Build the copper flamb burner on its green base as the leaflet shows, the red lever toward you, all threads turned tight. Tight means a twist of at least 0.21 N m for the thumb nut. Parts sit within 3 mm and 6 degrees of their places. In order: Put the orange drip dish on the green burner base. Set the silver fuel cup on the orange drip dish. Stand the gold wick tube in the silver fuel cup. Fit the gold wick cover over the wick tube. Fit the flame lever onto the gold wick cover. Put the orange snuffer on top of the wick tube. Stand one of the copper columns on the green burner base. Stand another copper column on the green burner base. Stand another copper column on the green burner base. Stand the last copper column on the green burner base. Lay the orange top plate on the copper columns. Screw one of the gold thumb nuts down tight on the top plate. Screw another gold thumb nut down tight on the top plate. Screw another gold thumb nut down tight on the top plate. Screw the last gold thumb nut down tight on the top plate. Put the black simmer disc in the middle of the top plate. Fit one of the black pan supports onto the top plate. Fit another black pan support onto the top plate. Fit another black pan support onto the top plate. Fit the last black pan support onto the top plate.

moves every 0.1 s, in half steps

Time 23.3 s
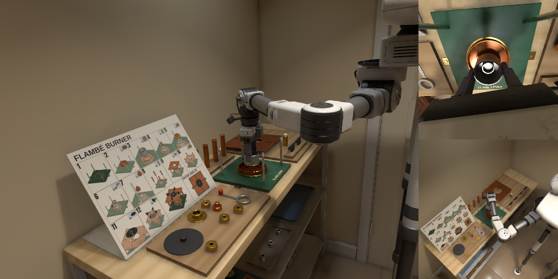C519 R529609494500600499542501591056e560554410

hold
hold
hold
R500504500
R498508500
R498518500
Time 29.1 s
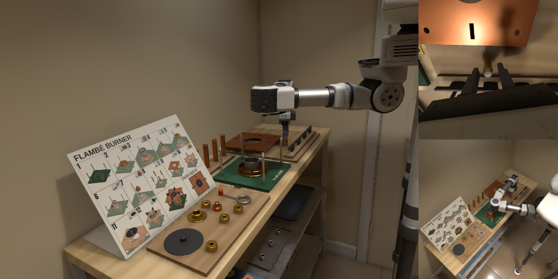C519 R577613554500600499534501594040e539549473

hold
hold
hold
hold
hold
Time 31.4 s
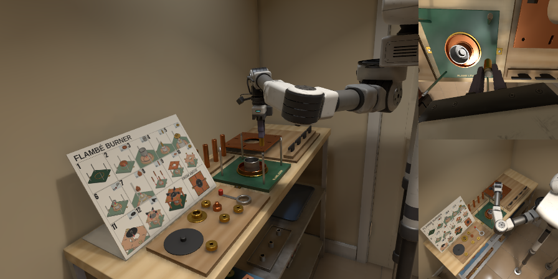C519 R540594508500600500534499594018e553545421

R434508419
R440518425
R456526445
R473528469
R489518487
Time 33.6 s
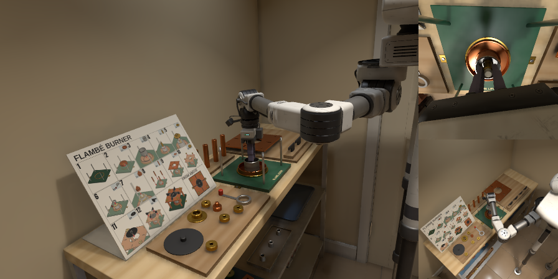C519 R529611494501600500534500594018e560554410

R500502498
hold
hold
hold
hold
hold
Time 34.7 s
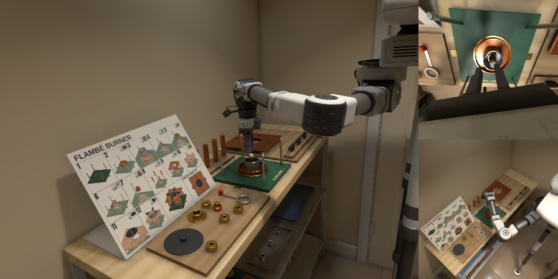C519 R526599489501600499530500595035e561550409

R442468423500480500500e529490469
R433484410500478500500e532498467
R432494406500478502500
R432504406500476502500
R430508406500476500500
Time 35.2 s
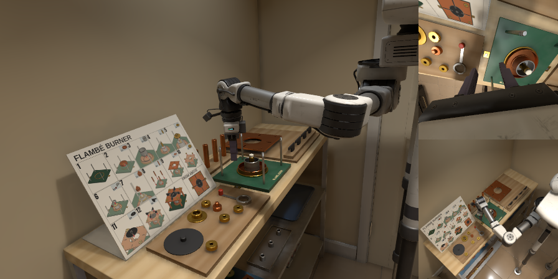C519 R511596469501600500512500599048e569549401

R432512406500476500500
R432516406498478500500
R431520408498478502500
R431524410500478502500
R433526410500476502500
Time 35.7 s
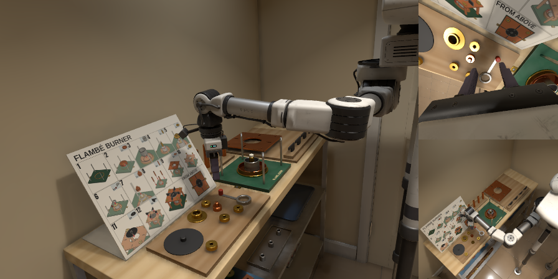C519 R492601443501600500490500600048e570550400

R433530410498476502500
R435538415498478502500
R442544423500482502500
R458544443500486502500
R473540467500492500500
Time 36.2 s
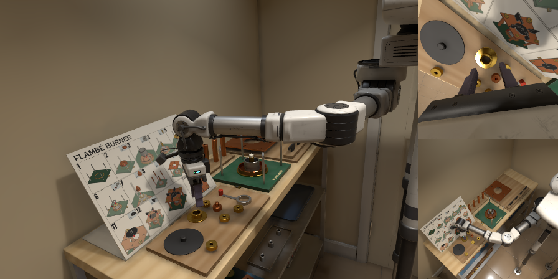C519 R479611424501600500474500597048e566554403

R487524489
hold
R500500502498500502500
R500500500
hold
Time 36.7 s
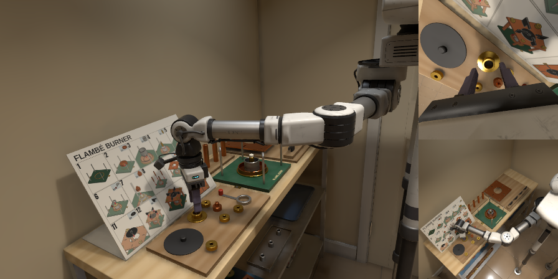C519 R478613423501600500473501596048e565555404

R500502500
R500512502
R500524502
R500532502
R500534502
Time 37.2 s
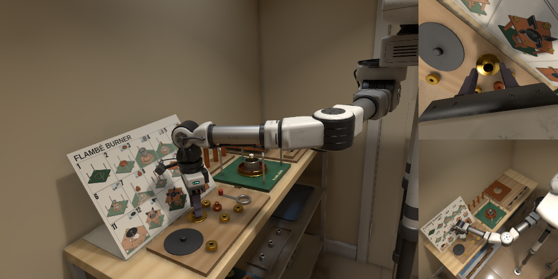C519 R478618423501600500473501596048e565557405

R500526502
R500516500
R500508500
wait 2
R500500500500500500460
R500500500500500500460
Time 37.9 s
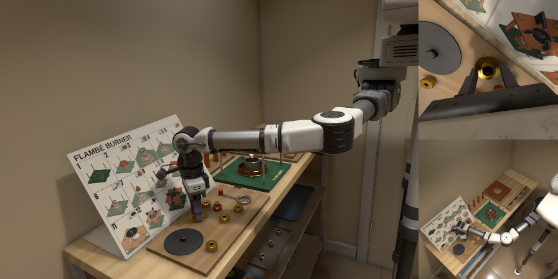C519 R478621423501600500473501596048e565559405

R500500500500500500460
hold
R500500500500500500463
hold
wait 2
R502480502
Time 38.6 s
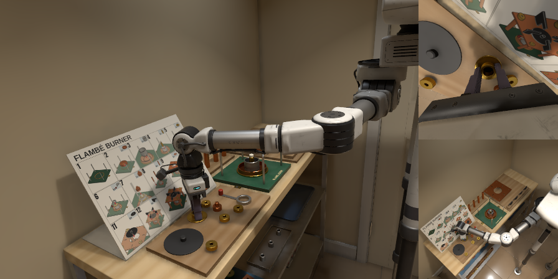C519 R478622423501600500473501596031e565559405

R505458507
R518436524
R533430546e514472485
R549436566e518480482
R556446576
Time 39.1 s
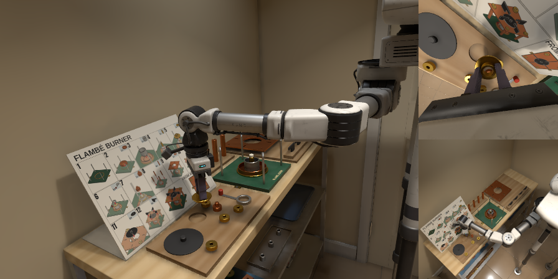C519 R484608432500600499473501596031e568553402

R559456583
R561464585
R563470587
R565474589
R565476589
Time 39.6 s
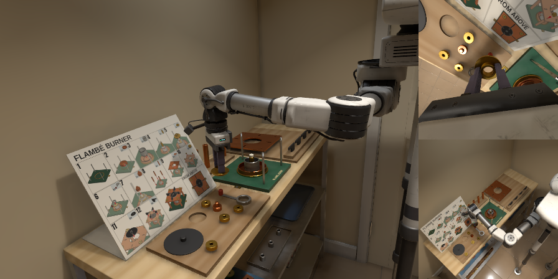C519 R499598453500600499473501596031e570549400

R565480589
R565484589
R565486589
R565490589
R565496589
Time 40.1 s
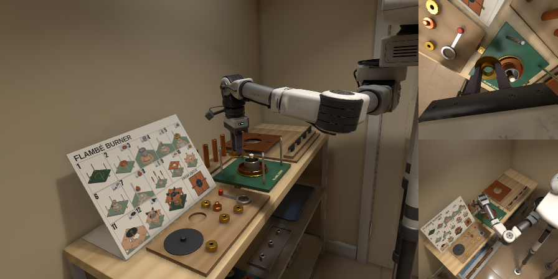C519 R516594476500600499473501596031e567546404

R563506587
R558514581e468510533
R542522559
R526524535
R510516515
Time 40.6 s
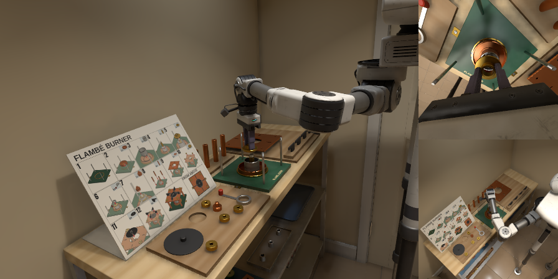C519 R528598493500600499473501596031e560548410

R504506504
hold
hold
R500506500
R500514498
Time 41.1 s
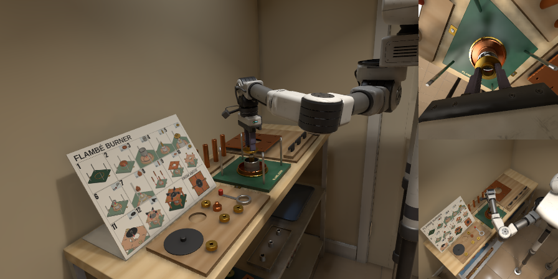C519 R528600494500600499473501596031e560549411

R502528498
R500538500
R500538502
R500532500
R502522500
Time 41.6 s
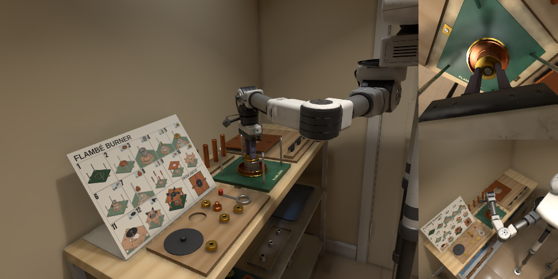C519 R529608494500600499473501596031e560552410

R500514500
R500506500
hold
hold
R500502500
R500500500500500500511
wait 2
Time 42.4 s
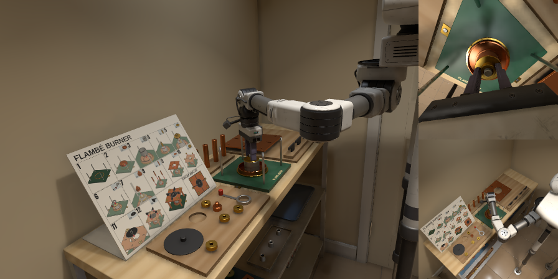C519 R529609494500600499473501596040e560553410

hold
hold
hold
R500480500500500500521
R498456496500496500500
R494430481500480500500
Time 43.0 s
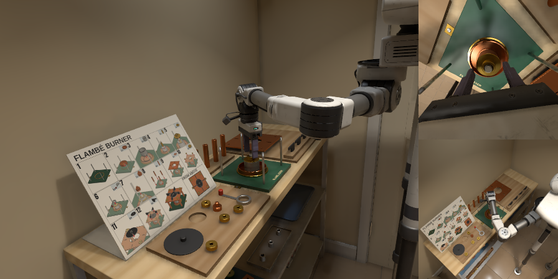C519 R528604493500600499471501596063e560551410

R490418461500458500500
R485424436500434500500
R479440419500416498500
R475462411500406498500
R475478411500404500500
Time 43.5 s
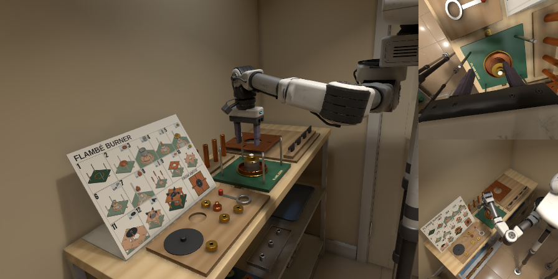C519 R524588475501600500418501558063e570542401

R475490411500406500500
R475500411500406500500
R475514411500404500500
R475528411498404500500e541506472
R477546413498408500500e537520474
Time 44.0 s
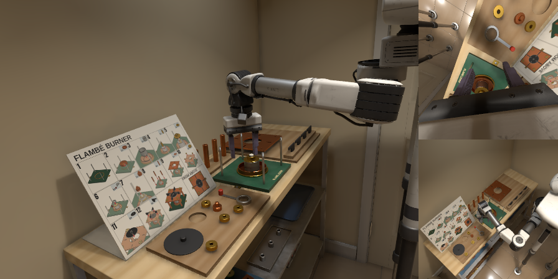C519 R518591452501600500403501478063e582540392

R477564417500412500500
R481580434500428500500
R487588452500448500500
R493576475500472502500
R497554488500488502500
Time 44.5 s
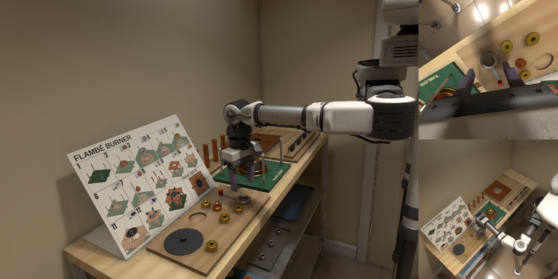C519 R514610439500600500424500435063e588548388

R498526498
R500508500
hold
hold
R500508500
R502518500498500500500
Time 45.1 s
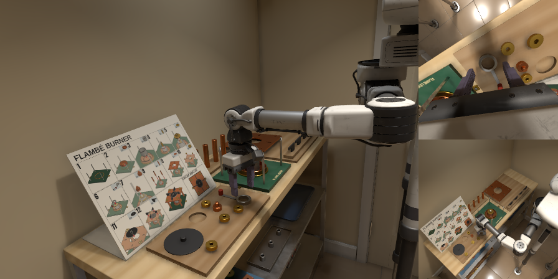C519 R514614439500600500424500435063e588550388

R502528500
R502532502
R500532500
R500526500
R500518500
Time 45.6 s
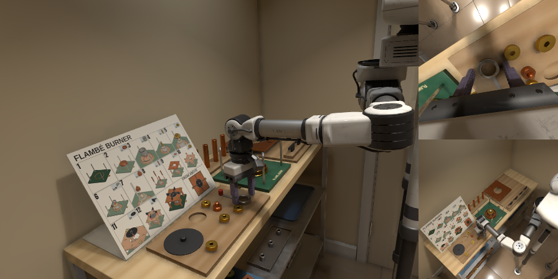C519 R515620439501600499424500435063e587553388

R500512500
hold
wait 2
R500500500500500500460
R500500500500500500460
R500500500500500500460
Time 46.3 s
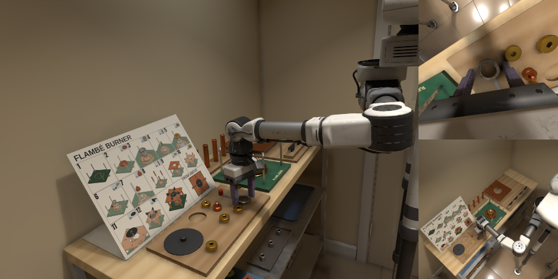C519 R515622439500600499424500435056e587554388

R500500500500500500460
R500500500500500500490
R500500500500500500490
R500500500500500500490
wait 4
R500484500
R500466502500504500500
R501444508500514500500
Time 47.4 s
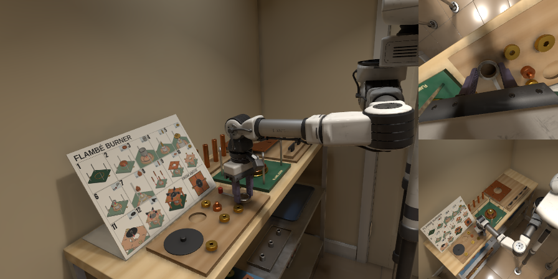C519 R515619439500600499424500435046e587553388

R506430519500530500500
R510424535500556500500
R513430550500578500500
R514444558500590500500e478482514
R516456560500594500500e476494514
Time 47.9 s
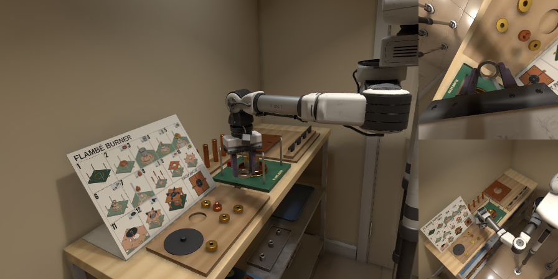C519 R517602449500600499402500482046e585544390

R516468558500596500500
R516474558500596498500
R516482558500596498500
R516484560500596500500
R516490558500596500500
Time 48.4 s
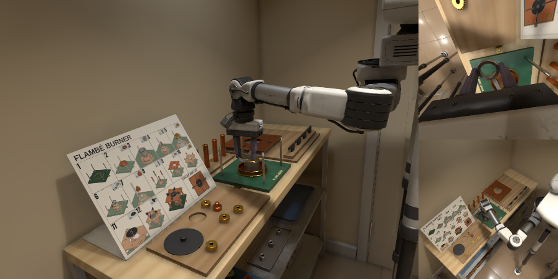C519 R521596464500600499421500562046e577544395

R516492558500594500500
R516496560500594500500
R516498560500596500500
R514502558500596498500
R514506556500596498500
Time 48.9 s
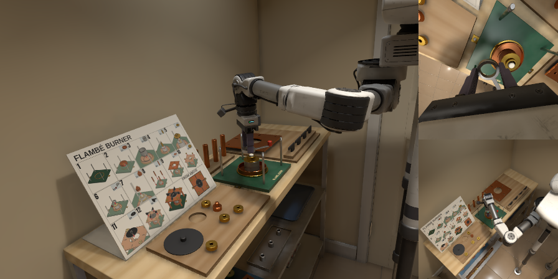C519 R525595479500600499494501600046e569545402

R514510556500592500500
R516514554500588500500
R513516548500578500500
R510520539500564500500
R507522527502546500500
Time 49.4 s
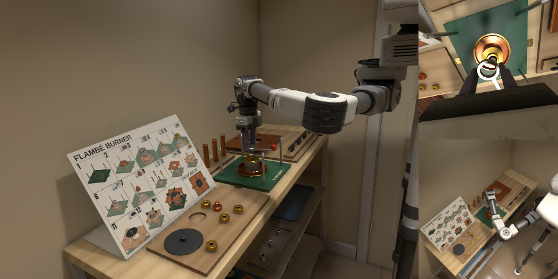C519 R528598491500600499561501579046e561549409

R504522517502528500500
R503514506500514500500
hold
hold
hold
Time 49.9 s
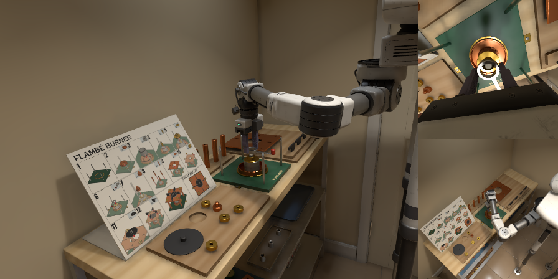C519 R529601494500600499572500570046e560550410

R498504502
R496512502500500498500
R498520502
R500524500
R500522500
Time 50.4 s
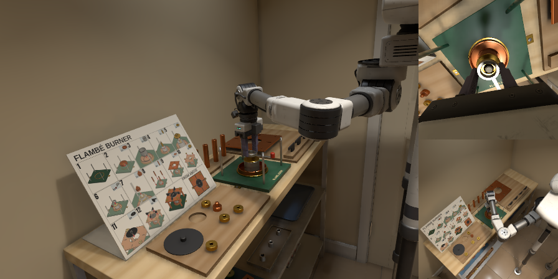C519 R528605494501600499572500570046e560552411

R500518500
R500512498
R502510498
R504508498e502510496
R502508498e500512502
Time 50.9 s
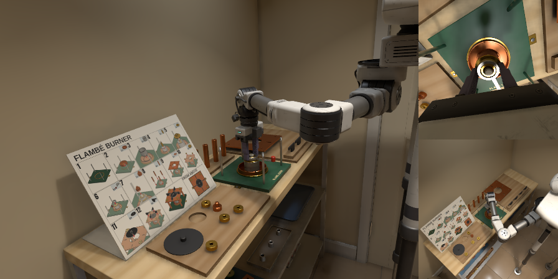C519 R529609494501600500572500570046e560554410

hold
hold
hold
R502500500
R502498500500500500511
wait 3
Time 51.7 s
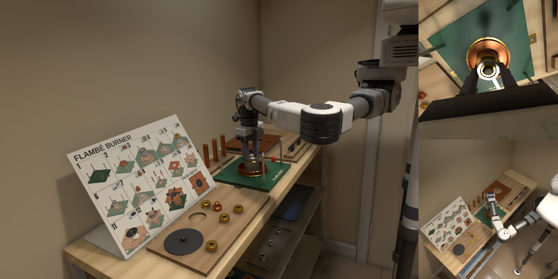C519 R529609494501600500572500570053e560555410

hold
hold
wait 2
R500480500500500500485
R498460498
R488448483500492500500
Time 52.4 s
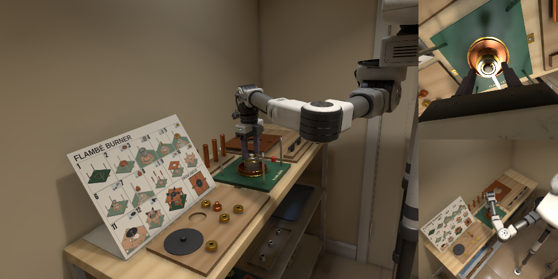C519 R529606494501600500572500570057e560553410

R478450461500484500500
R463462436500474500500
R453476416500468500500
R446490408500464500500
R446498406500462500500
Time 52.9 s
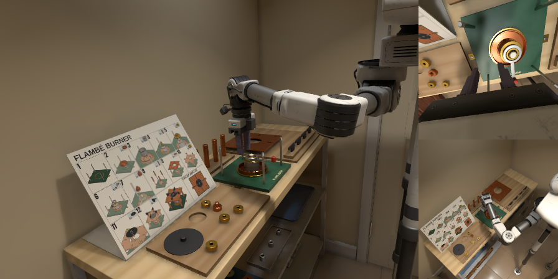C519 R519596477501600500554500584042e567549403

R446506406498462500500
R446510406498462500500
R444514405500462502500
R446518406500462502500
R446524408500462502500
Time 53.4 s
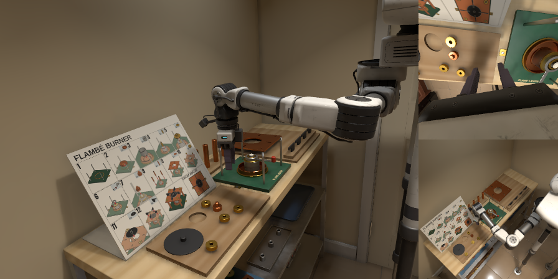C519 R506599453501600500523500597042e574550397

R447530410498464500500
R449536414498466500500
R454540421498468500500
R468540444500476502500
R481534468500488502500
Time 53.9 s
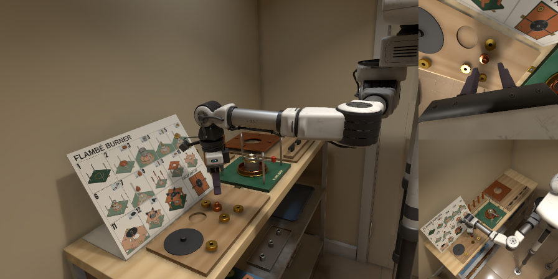C519 R494608433501600500495500600042e575553396

R493522487500496502500e500520500
hold
hold
R500500500
hold
R500510500
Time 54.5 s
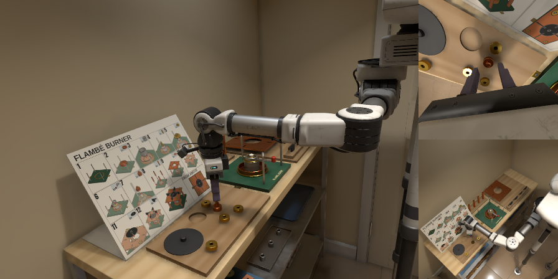C519 R493611431500600500493500600042e575556396

R502520502
R502532502
R500536502
R500536500
R500530500
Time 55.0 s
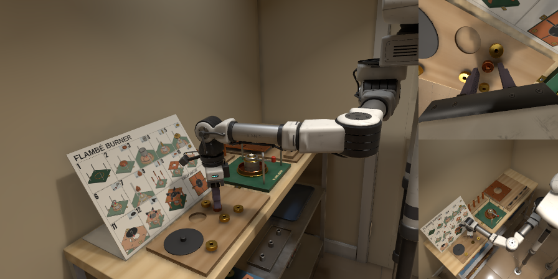C519 R493618431501600500493500600042e575559396

R500522500
R500514500
hold
hold
R500500500498500500460
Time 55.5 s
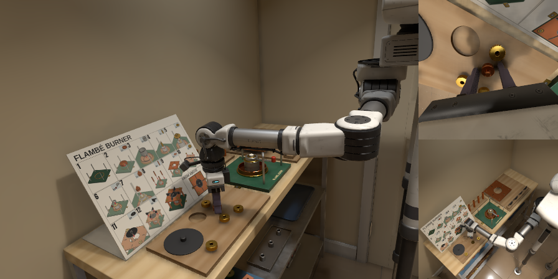C519 R493622431500600500493500600042e576561396

R500500500498500500460
R500500500500500500460
R500500500500500500468
hold
R500500500
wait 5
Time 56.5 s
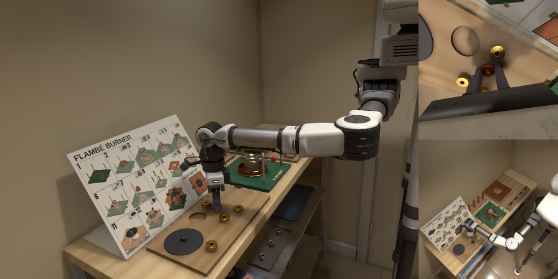C519 R493622431501600499493501600027e575561396

R504478504
R509456513
R522438537
R535434564
R547440584
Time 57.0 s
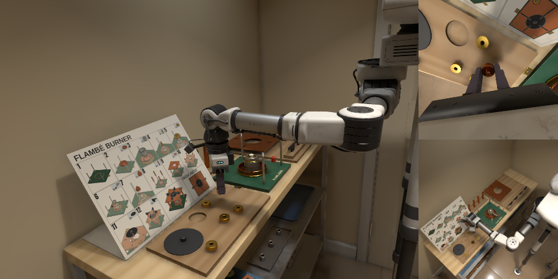C519 R498609440500600499493501600027e576555396

R552448592
R556458595502500498500
R556464599e482488514
R558470601e476494520
R558474601
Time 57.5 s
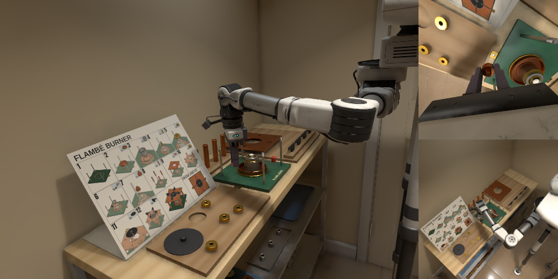C519 R512599465500600499493501600027e572551398

R558478601
R558484601
R558492601
R554502594
R541516571
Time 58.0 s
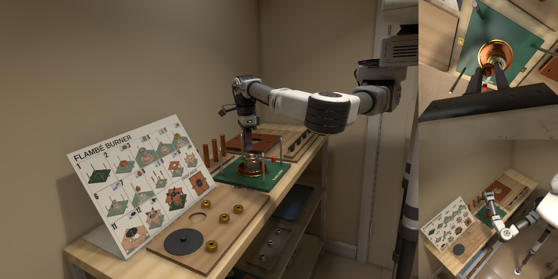C519 R526597490500600499493501600027e563548407

R526524543
R512518519
hold
hold
hold
R500506500
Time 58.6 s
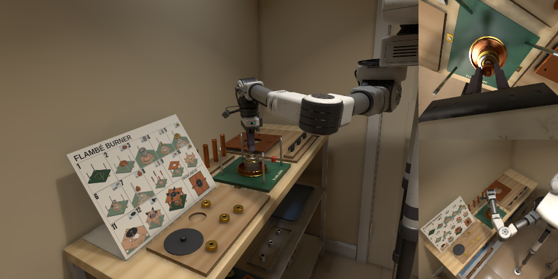C519 R529600494500600499493501600027e560549410

R500514500
R500522500
R500524500
R500520500
R500514498
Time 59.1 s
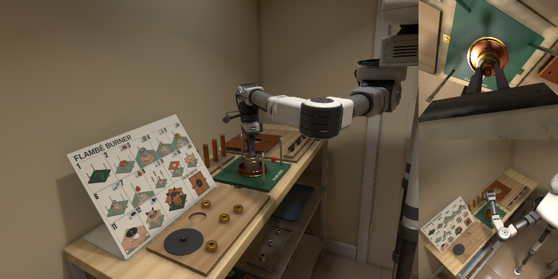C519 R529605494500600499493501600027e560552410

hold
R500502500
hold
hold
R500502500500500500510
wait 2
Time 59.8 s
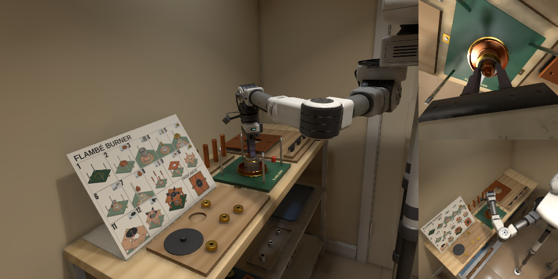C519 R529606494500600499493501600037e560552410

hold
hold
hold
R500480500
R500460502500500500503
R493442507
